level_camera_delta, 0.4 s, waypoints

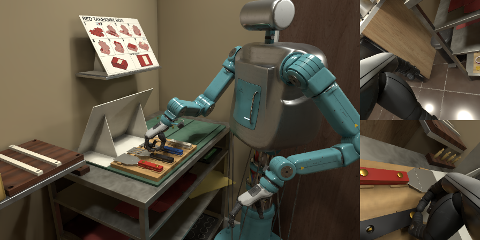R -111 510 1051, 0 100 0, -98 0 -19, 0, tips 18 36 107, 19 52 108, 6 43 74. L 237 628 759, 0 100 0, 96 0 26, 96, tips 15 12 123, 21 -106 124, 4 -106 125. Base. Camera 1432, 0 32 95, 100 0 0

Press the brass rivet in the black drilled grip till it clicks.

R502508501t500506499i500498500m500500500 B500500500
